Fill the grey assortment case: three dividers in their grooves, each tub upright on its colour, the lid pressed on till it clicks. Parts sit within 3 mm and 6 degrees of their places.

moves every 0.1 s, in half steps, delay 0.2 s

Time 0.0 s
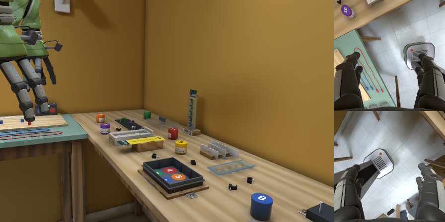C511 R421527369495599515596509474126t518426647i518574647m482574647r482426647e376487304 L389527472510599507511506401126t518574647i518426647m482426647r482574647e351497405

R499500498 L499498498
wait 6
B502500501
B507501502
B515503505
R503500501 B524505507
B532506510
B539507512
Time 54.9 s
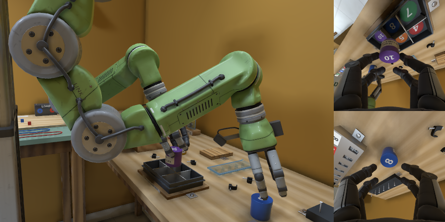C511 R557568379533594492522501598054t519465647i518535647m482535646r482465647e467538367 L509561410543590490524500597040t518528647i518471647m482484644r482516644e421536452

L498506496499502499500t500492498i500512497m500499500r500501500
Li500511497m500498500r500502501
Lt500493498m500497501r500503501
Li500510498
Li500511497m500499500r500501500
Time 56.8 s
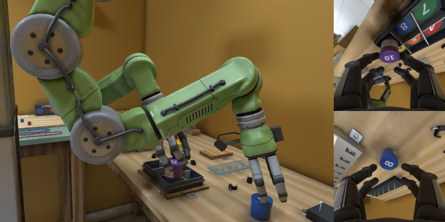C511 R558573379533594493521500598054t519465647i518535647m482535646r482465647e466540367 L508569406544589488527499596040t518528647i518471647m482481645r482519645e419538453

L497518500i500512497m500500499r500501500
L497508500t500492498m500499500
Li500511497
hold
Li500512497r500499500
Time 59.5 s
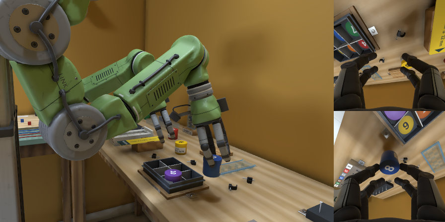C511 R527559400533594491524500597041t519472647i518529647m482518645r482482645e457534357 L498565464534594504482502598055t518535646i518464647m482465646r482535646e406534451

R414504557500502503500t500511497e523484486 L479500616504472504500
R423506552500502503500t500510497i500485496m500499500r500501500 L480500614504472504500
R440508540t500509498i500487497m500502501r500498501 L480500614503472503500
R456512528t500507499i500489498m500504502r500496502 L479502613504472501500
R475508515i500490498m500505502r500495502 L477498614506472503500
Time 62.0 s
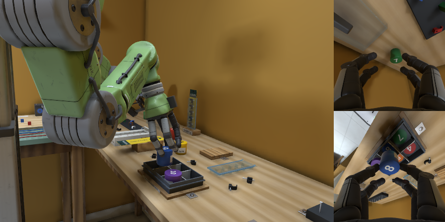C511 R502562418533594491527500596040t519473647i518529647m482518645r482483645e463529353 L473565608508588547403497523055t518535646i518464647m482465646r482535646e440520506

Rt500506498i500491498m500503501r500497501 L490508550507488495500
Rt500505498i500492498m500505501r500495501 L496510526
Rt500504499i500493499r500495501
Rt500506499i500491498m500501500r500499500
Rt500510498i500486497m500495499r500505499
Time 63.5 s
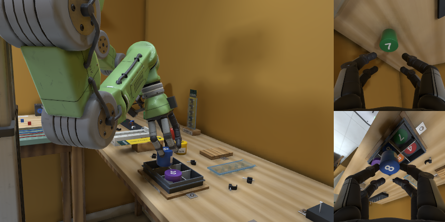C511 R502562417533594491527500596041t519472647i518529647m482519646r482481646e463529353 L470568625505585553400500509055t518535646i518464647m482465646r482535646e442508519

Rt500507498i500490498m500498499r500502499 L498500496
Rt500509498i500487497m500495499r500505499
Rm500494498r500506498
Rm500496499
Rt500507498i500489497m500499500r500501500
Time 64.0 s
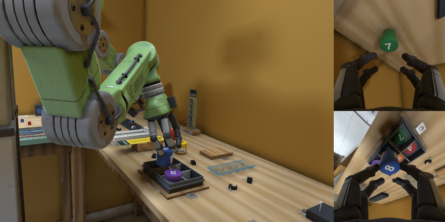C511 R502562418533594491527500596041t519473647i518529647m482520645r482481645e463529353 L470568625505585553400500509055t518535646i518464647m482465646r482535646e442508519

R499502499t500505499i500491498m500504501r500496501 L500500497
R500514497t500504499i500493499r500495502 L502512491
R500530497m500505501r500495501 L504526487501502499500
R498544496m500502501r500498501 L502532489
R498548496t500506498i500490497m500499500r500501499 L501528496
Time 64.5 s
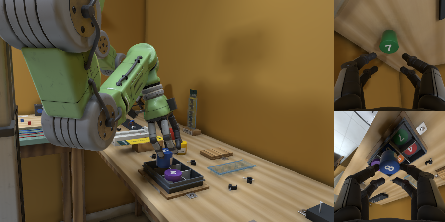C511 R502565418533594490527500596041t519472647i518529647m482520645r482480646e463531353 L471571624505585553400500509055t518535646i518464647m482465646r482535646e442509519

R498542496t500508498i500488497m500496499r500504499 L500516497
R500530497
R500514497t500509498i500487497m500496499r500505499
Rr500503499
Ri500488497m500499500r500501500
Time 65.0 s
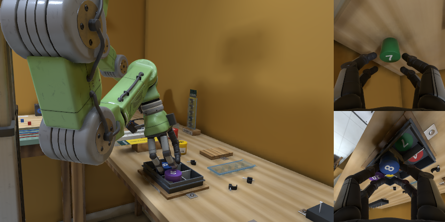C511 R502574417533594490527501596040t519472647i518529647m482517645r482483645e463535351 L471575624506585553400501510055t518535646i518464647m482465646r482535646e442510518

Rt500507498i500490497m500502500r500498500
Rt500505499i500493499 Lt500498500i500503500m500502500r500497500
Rt500502500i500498500m500501500r500499500 L499498499t500492500i500508500m500508500r500492500
Rt500499500i500501500m500499500r500501500 L499500499t500498500i500502500m500501500r500498500
R500498497t500499500i500501500m500499500r500500499 Lt500494499i500510498m500510498r500490498
Rt500498500i500502500m500501500r500499500 Lt500499500i500502500m500502500r500498500
Rt500498500i500502500m500503500r500497500 L500496497t500496500i500505500m500504500r500496500
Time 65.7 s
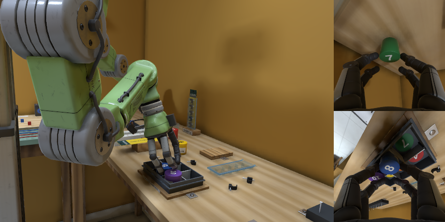C511 R502574417533594491527500596043t519471647i518530647m482517644r482484644e463535351 L471575624506585553400501510046t518531646i518469647m482469646r482531647e442510519

R499496499t500495500i500505500m500509501r500492501 Lt500501501i500499501m500503501r500498501
R499480499t500493500i500507500m500515502r500484502 Lt500492498i500513497m500511497r500488497
R501462499t500496500i500504500m500514502r500485502 L500494497t500483495i500525491m500523492r500477492
R515454508501488501500t500498499i500501499m500510501r500489501 L500478497t500477492i500533486m500528488r500471487
R526454519503476503500 L500458494i500531487m500520491r500480491
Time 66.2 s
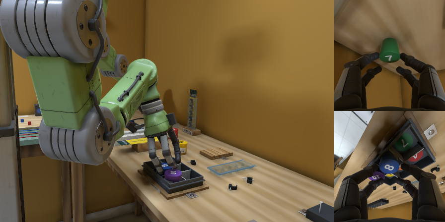C511 R502573417533594491527500596053t519466647i518535647m482525645r482476645e463535351 L471575624506585553400501510042t518530647i518471647m482476646r482524646e442510519

R538466526503468503500m500503500 L501436484499502501500t500476493i500531489m500510497r500490497
R543482530501462501500 L505422467497506503500t500479494i500527491m500505499r500495499
R545492530501460501500 L514432437496516504500t500482495i500524493m500502500r500498500
R545492530503460500500r500499500 L519456407492522506500t500486496i500521494m500499501r500501501
R544492532504462498500 L523480388490528508500t500489497i500517496m500495502r500505502
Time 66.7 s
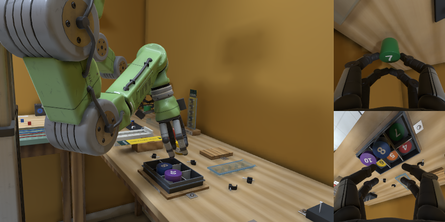C511 R511564424532595500502500600056t519464646i518536646m482535646r482465646e463533358 L472562620506585552401499513039t518528646i518472646m482493640r482505640e441514513

R544492532504462496500 L525492383489530506500t500491498i500513497m500492503r500508503
R544494532504462496500 L525500383490530505500t500493499i500511498m500491503r500509503
R544492532504460496500 L525500383490530505500i500510498
R544492532504460496500 L525500383490530505500i500511498
R543492530504462493500 L525500383490530505500t500491498i500513497m500501500r500499500
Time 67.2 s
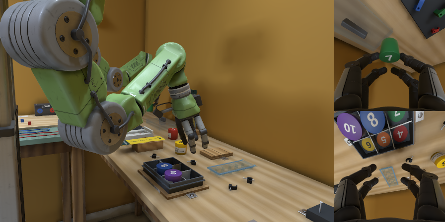C511 R521562432531594511471498596056t519464646i518536646m482535646r482465646e465535364 L477558595513589544406496534040t518528647i518472646m482486643r482513643e439524499

R544492532505462491500 L525500383492530503500i500514497
R543494530505462491500 L525500383492530503500t500490497m500502499
R540496528505464491500 L527500381493532502500i500513497m500501500
R535500524502470491500 L525500383493532502500t500491498i500512497m500499500
R526506519502478491500 L525500383493532502500t500492498r500501500
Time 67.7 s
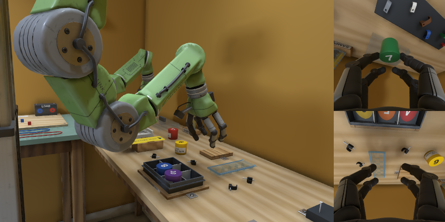C511 R533561441530592525440498580056t519464646i518536646m482535646r482465646e470535371 L484559565520592534418496558040t518528647i518472647m482485644r482514644e436530482

R518512510503486494500 L525498383494532500500
R507510504 L525500383494532500500
R500504500501498499500 L524500381496532499500
L522500383494532497500
L521502381494532497500t500491498i500513497m500501500r500499500
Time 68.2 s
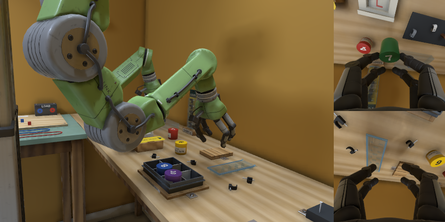C511 R539563446530590532427500568056t519464646i518536646m482535646r482465646e473536373 L491559532528593523440498580040t518528647i518472647m482484644r482515644e428534463

L520502383496532496500i500514497m500502500
L518502382497532494500
L515500382497532494500i500513497m500501500
L514500380498532496500t500492498i500512497m500499500r500501500
L511502381498530496500i500511497m500498500r500502500
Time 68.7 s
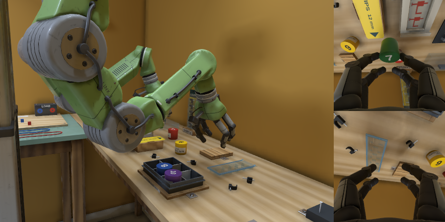C511 R539563446530590532427500568056t519464646i518536646m482535646r482465646e473536373 L496559502536593512463502593040t518528647i518472647m482485644r482514644e418535452

L507502379498530493500t500493498i500510498m500497501r500503501
L503500381500532492500
L498500380500532492500t500492498i500512497m500501500r500499500
R499498499 L495502380500530492500t500490498i500514497m500503499r500497499
L493502380498530490500r500496499
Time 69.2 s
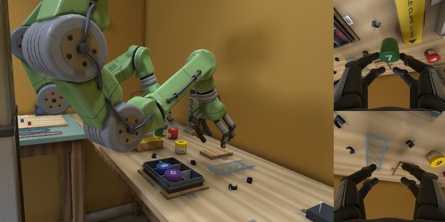C511 R539563446530590532427500568056t519464646i518536646m482535646r482465646e473536373 L499559472542591502490502599040t518528647i518472647m482483645r482516645e405536449

L491502381499530489500r500498499
L490502383501530490500t500492498i500513497m500499500r500501500
L492502390501528490500t500493498i500511497m500497501r500503501
L492504404501524490500t500494498i500510498m500496501r500504501
L495508428500518492500i500509498
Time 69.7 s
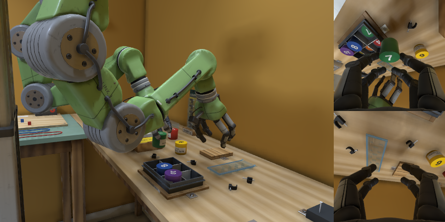C511 R539563446530590532427500568056t519464646i518536646m482535646r482465646e473536373 L497559442549587492515501599040t518528647i518472647m482485644r482514644e397536457

L496512451500512494500t500493498i500511497m500499500r500501500
L499508475t500489498i500515496m500504499r500496499
L498504490t500487497i500519495m500508498r500492498
Lm500508497r500492497
Lt500488497i500517496m500503499r500497499
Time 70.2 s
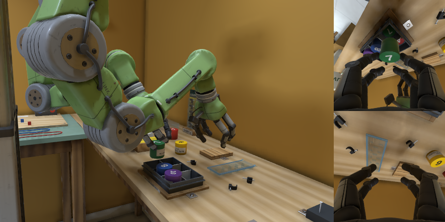C511 R539563446530590532427500568056t519464646i518536646m482535646r482465646e473536373 L496561428552585487526499597040t518528647i518472647m482484644r482515644e397537462

Lt500491498i500513497m500497501r500503501
Lt500493498i500511497m500493502r500507502
Lt500494498i500509498m500492502r500508502
Lt500495499i500507498m500493502r500507502
L497500500t500493499i500510498m500499501r500501501
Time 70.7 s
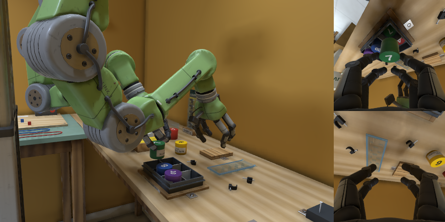C511 R539563446530590532427500568056t519464646i518536646m482535646r482465646e473536373 L496561428552584486526499597040t518528647i518472647m482486644r482513643e397537462

L497502500t500489497i500516496m500506498r500494498
Lt500486496i500520494m500511496r500489496
Lt500487496i500518495m500508497r500492497
Lt500489497i500516496m500501500r500499500
Lt500491498i500514497m500496502r500504502
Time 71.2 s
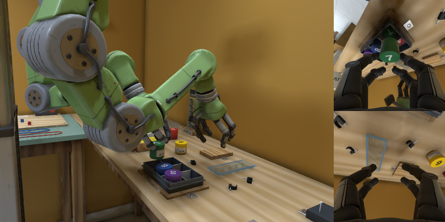C511 R539563446530590532427500568056t519464646i518536646m482535646r482465646e473536373 L496561429552584486526499597040t518528647i518472647m482488642r482511642e396537462

L497508497t500493499i500511498m500493503r500507503
L494524497t500494499i500509498m500493502r500507502
L493540499i500508498m500494501r500506501
L494550500t500495499m500496501r500504501
L497548500t500493498i500509498m500499500r500501500
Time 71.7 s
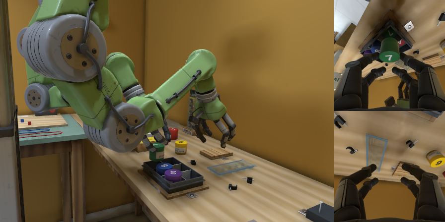C511 R539563446530590532427500568056t519464646i518536646m482535646r482465646e473536373 L495565428552585486526500597041t518529647i518472647m482483645r482516645e394537463

L499540499t500491498i500514497m500504499r500496499
L499524499t500489497i500515496m500506498r500494498
L499510499i500516496m500506498r500494498
Lt500490497i500515496m500503499r500497499
Lt500491498i500513497m500499501r500500501
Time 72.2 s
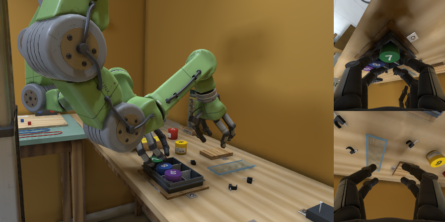C511 R539563446530590532427500568056t519464646i518536646m482535646r482465646e473536373 L495574428552584486526499597040t518528647i518472647m482485644r482514644e392537464

Lt500492498i500512497m500497501r500503501
Lt500496499i500506499m500499500r500501500
L500498500t500499500i500501500m500501499r500499499
Lt500501500i500499500m500501499r500499499
Lt500501500i500499500m500499500r500501500
Lt500502500i500498500m500498500r500503500
Lt500503500i500497500m500497501
L499490499t500508500i500492500m500485502r500515502
L499474499t500506500i500494500m500483503r500517503
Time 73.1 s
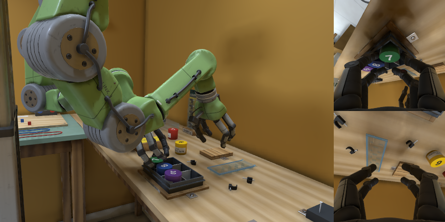C511 R539563446530590532427500568056t519464646i518536646m482535646r482465646e473536373 L495574428552585486526500597044t518531647i518470647m482485643r482514643e392537464

L501462514500498500500t500502499i500497499m500485502r500516502
L505458542500490503500r500509501
L511466572500482506500t500499500m500496501r500505501
L515480594499478507500
L515492605499476507500m500498500
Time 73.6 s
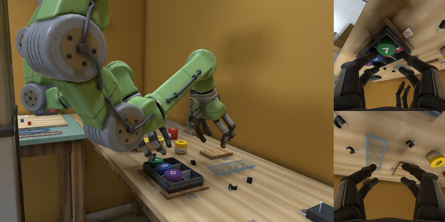C511 R539563446530590532427500568056t519464646i518536646m482535646r482465646e473536373 L496567434551585488522500598055t518536646i518464646m482467646r482533646e393537459

L514498610500474506500
L517498610500472506500
L517500610500472506500
L517500610502472504500
L515500611502472504500
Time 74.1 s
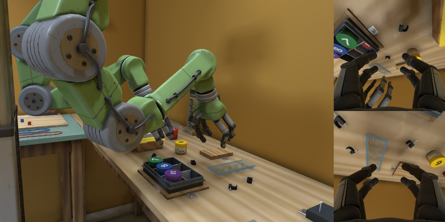C511 R539563446530590532427500568056t519464646i518536646m482535646r482465646e473536373 L500565461548588498500503600055t518536647i518464646m482464647r482535647e401538449

R495500506500498500500 L515498611502472504500
R487500518500494500500 L515498611503472503500
R475502534500488500500 L514500610503472503500
R463502550501482501500 L514500610503474503500
R454504566501478501500 L515498608501474501500
